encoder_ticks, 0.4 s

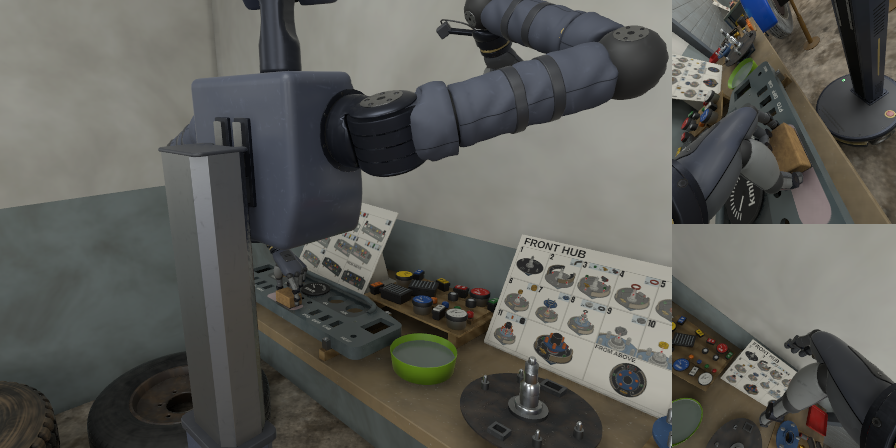R joints 110 47 -75 115 80 -97 66, 489 -165 1439, 0 0 -100, 100 0 0, 96, tips 15 -12 123, 21 106 124, 4 106 125, -13 107 122, -28 104 102. L joints 21 76 -70 98 116 -42 -103, 288 344 928, 0 1 -100, 6 100 1, 43, tips 16 -8 124, 14 -86 125, 6 -45 63, -10 -43 56, -22 -42 51. Torso joints 933. Base. Camera -459 -682 1492, 65 71 -27, 73 -68 -3
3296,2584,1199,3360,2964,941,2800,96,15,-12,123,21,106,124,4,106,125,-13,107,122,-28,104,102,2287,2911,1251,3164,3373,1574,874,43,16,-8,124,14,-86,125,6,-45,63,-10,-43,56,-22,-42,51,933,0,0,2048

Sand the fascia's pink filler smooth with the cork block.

3296,2584,1200,3358,2964,941,2799,96,15,-12,123,21,106,124,4,106,125,-13,107,122,-28,104,102,2284,2899,1252,3170,3350,1583,896,28,18,-46,116,18,-50,118,6,-45,63,-10,-43,55,-22,-42,51,933,0,0,2048
